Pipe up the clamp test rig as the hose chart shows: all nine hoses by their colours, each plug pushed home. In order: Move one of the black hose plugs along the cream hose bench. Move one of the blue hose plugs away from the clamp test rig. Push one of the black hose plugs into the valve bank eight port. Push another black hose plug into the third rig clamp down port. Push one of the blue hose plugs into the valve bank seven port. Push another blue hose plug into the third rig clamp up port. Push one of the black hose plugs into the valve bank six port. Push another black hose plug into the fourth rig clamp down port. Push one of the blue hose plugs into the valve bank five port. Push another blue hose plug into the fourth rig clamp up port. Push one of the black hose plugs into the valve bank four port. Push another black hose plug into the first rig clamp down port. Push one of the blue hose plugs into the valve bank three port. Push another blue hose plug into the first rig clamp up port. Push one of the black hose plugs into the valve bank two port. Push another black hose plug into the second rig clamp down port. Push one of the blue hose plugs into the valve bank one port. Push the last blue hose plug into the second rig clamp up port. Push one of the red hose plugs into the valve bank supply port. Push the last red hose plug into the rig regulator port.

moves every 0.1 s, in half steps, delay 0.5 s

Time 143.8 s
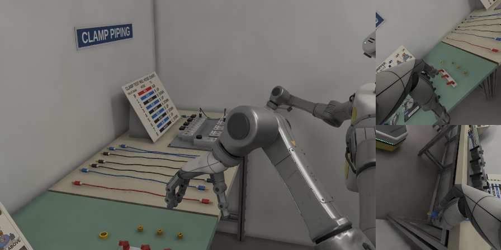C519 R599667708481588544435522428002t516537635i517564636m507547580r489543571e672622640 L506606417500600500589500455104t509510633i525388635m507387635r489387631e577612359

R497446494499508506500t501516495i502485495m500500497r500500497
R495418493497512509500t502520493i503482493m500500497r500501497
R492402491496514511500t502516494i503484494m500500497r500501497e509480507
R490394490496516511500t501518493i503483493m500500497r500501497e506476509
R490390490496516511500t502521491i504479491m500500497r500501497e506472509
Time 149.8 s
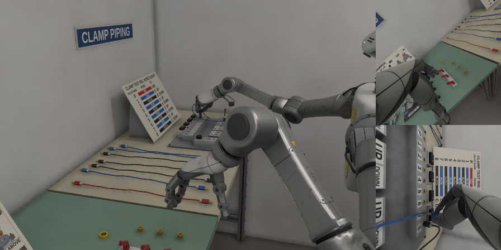C519 R516632693478572566405500468001t517539634i518562635m507549567r489547560e624615634 L506606417500600500589500455104t509510633i525388635m507387635r489387631e578612359

hold
R504510501506506509500e507526493
R505522503509510515500e516544489
R505522503506508511500t503518493i502483493m500500501
R500508502t503517494i502485494
R494500501502500502500
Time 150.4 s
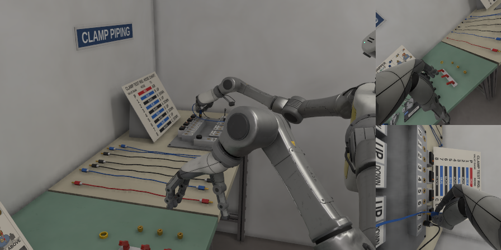C519 R516632694478572566405500468001t517539634i518562635m507549567r489547560e624615634 L506606417500600500589500455104t509510633i525388635m507387635r489387631e578612359

R492500501
R492500501t503516494
hold
R500500500
R502504500
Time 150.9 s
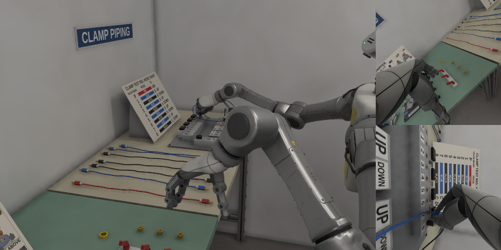C519 R516636695476567570404495473000t517539634i518563635m507549568r489547560e626621633 L506606417500600500589500455104t509510633i525388635m507387635r489387631e577612359

R502508500
R502510500
hold
hold
R502502502t504520493i503481493
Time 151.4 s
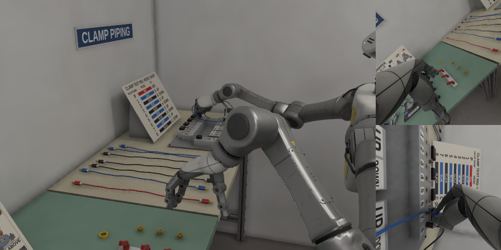C519 R514636695476567570404495473000t517539634i518563635m507549568r489547560e625620632 L506606417500600500589500455104t509510633i525388635m507387635r489387631e577612359

Rt504523491i503477491
Rt505527489i504474488
Rt505528487i501469484
Rt506532483i498464479
R504504501t506533483i504465480
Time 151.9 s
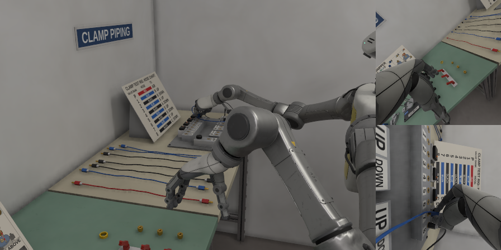C519 R514638695476567571404495473000t517539634i518563635m507549568r489547560e625621632 L506606417500600500589500455104t509510633i525388635m507387635r489387631e577612359

R504506501t507534483i506466481
R504514501
R503522504
R501524504
R501524506
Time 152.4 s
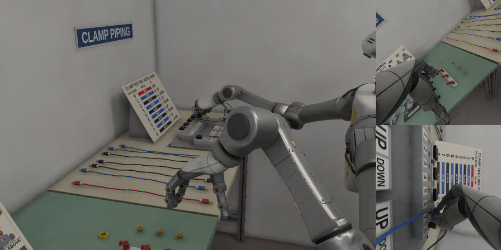C519 R515638695476567571404495473000t517540633i518562635m507549568r489547560e625621632 L506606417500600500589500455104t509510633i525388635m507387635r489387631e577612359

R501520506
Rt504535483i507465481
Rt504535483
Rt504535483
R503506504t504535483
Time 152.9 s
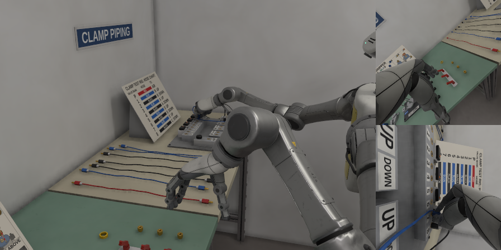C519 R514640695476567571404494473000t517540633i517562635m507549568r489547560e625622631 L506606417500600500589500455104t509510633i525388635m507387635r489387631e577612359

R505498503t504535483
R504492501t504535483
R504488501t504535483
Rt504535483
Rt504535483
Rt504535483
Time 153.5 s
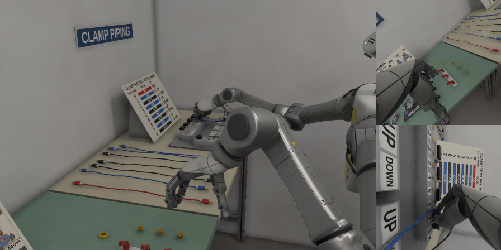C519 R514641695476567571404495473000t517540633i518562635m507549568r489547560e625622631 L506607417500600500589500455104t509510633i525388635m507387635r489387631e577612359

Rt504535483
Rt504534484
R502494502t503527488i505471486m500499502r500499502
R502498502t500510496i501489495m500499505r500498505
R504500501t499494500i499505500m500500507r500497509
Rt499490500i499508500m500499509r500499506
Rt498489501i499508501r500499506
Rt499494501i499506501
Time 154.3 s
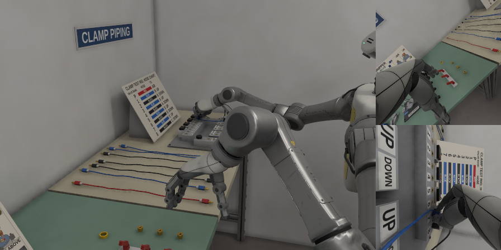C519 R514641695476567570404495473000t517540634i518563635m507548568r489547561e625622632 L506606417500600500589500455104t509510633i525388635m507387635r489387631e578612359

Ri500502500m499500502
Rt500501500
R500500500m500500501
Ri499501500
hold
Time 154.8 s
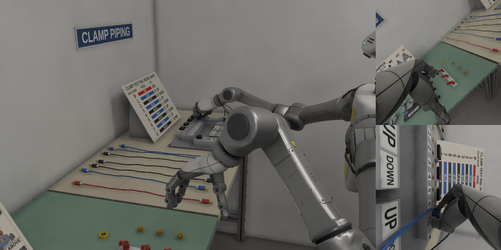C519 R515641695476567571404495473013t515529634i516571635m507547579r489544571e626622632 L506606417500600500589500455104t509510633i525388635m507387635r489387631e577612359

hold
Ri499502501
hold
R503492491
R510474474
R517450456i500501500
R521426448i500499500
R526412451
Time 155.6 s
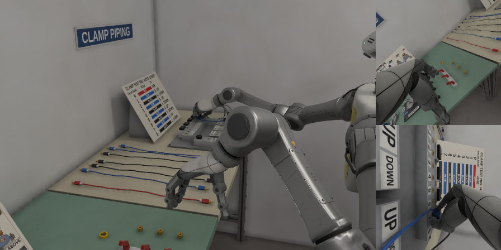C519 R515641695476567571404495473012t515530634i516570635m507547580r489544571e625622632 L506606417500600500589500455104t509510633i525388635m507387635r489387631e577612359

R540410461498496498500
R562424469498490498500
R589452474498484498500
R608478477497482496500
R616494480499480496500
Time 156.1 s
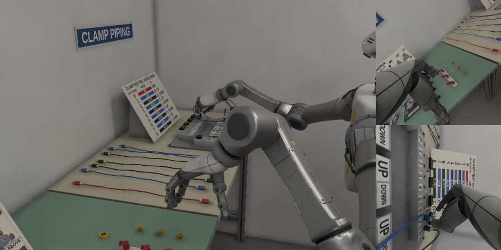C519 R518627685476566571404494473012t515530634i516571636m507547580r489544571e631622634 L506606417500600500589500455104t509510633i525388635m507387635r489387631e577612359

R616498480499480496500
R616500480497480496500
R616500480497480494500
R616502480497478494500e598510489
R616500480497478496500
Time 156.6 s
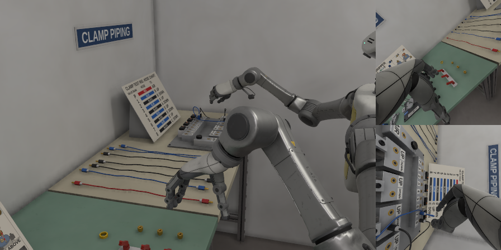C519 R538616678469567567408496462012t515530634i516571636m507547580r489544571e646621639 L506606417500600500589500455104t509510633i525388635m507387635r489387631e577612359

R617502482499480496500
R615508482499480494500
R609524485499480494500
R594548492497480496500e564536458
R565580501497482496500e541550456
